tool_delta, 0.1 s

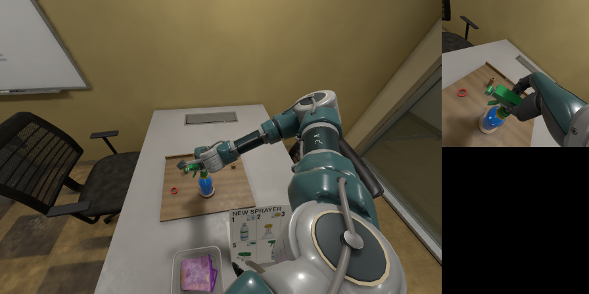R -96 579 428, -13 99 9, -31 -12 94, 20, tips 16 30 124, 23 65 125, 7 65 125, -10 43 56, -22 42 51. Base. Head -39 47. Camera 871, 0 73 68, 100 0 0

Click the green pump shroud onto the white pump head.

R501499503500500500485t503534485i498483494m499484494r500500500l500500500
